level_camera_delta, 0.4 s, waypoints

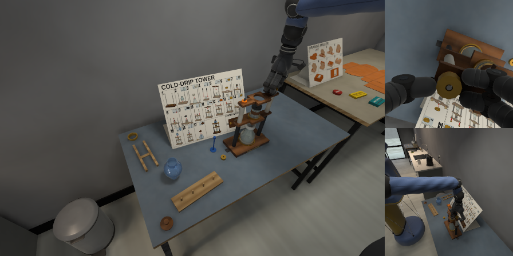R 387 452 737, 0 100 -1, -72 0 -70, 28, tips 0 -26 159, 15 24 160, -15 24 160. Base. Head -10 43. Camera 776, 0 69 73, 100 0 0

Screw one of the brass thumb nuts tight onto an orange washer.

R498499500500410501499t500501500i500500500m500500500 B500500500
